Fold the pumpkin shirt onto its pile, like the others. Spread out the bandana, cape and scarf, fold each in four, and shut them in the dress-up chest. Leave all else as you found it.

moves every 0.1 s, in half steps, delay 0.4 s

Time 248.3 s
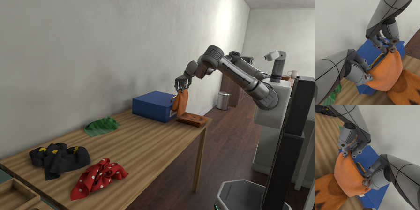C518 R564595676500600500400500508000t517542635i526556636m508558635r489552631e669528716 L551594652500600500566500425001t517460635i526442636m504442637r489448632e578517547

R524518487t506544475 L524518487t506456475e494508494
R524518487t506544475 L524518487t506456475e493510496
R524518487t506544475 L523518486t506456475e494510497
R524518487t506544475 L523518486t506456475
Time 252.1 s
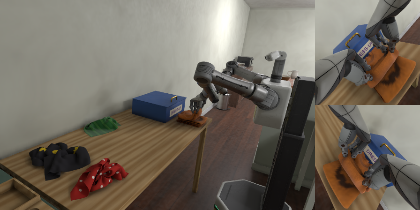C518 R596630659499600501400498508000t517542635i526556636m508558635r489551631e671550725 L582630635498600501566502425001t517460635i526442636m504442637r489448632e567540541

R518528490501500504500t506544475 L517526491t506456475
R518526493503500503500t506544475 L517524491501500504500t506456475
R516522493504498504500t506544475 L514522491503500506500t506456476
R511518494t506544475e496518499 L511518491t506456476
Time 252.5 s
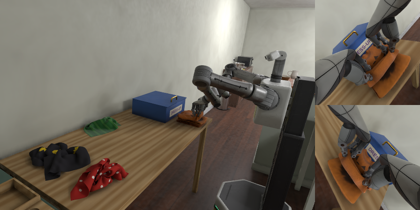C518 R599635657496600503400496508000t517542635i526556636m508558635r489551631e671557726 L586635633496600503566505425001t517460635i526442636m504442637r489448632e566545543

R508514494501500504500t506544475e496514499 L507516493501500504500t506456476
R506510497t506544475 Lt506456476
Rt506544475 L504508496t506456476
Rt506544475 Lt506456476
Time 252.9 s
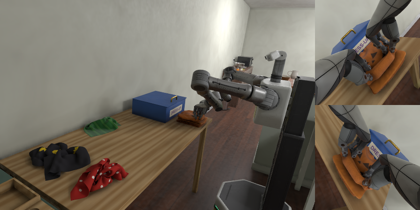C518 R602640656493600504401492508000t517542635i526556636m508558635r489551631e670563727 L589640631492600504566508425001t517459635i526442636m504442637r489448632e564552544

Rt506544475 Lt506456476
Rt506544475 Lt506456476
R504504499t506544475 L501506496t506456476
R504502499t506544475 L501504496t506456476
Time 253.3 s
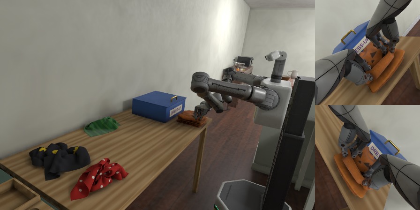C518 R603641655490599505401490508000t517542635i526556636m508558635r489551631e670565727 L590641631490599506565511425001t517459635i526442636m504442637r489448632e564554545

R504500499500500497500t506544475 L503502497t506456476
R506498497t506544475 L503500497t506456476
R506496497t506544475 L501498496497500497500t506456476
R504496499t506544475 L501496496t506456476
Rt506544475 L503496497t506456476
R503498500t506544475 Lt506456476
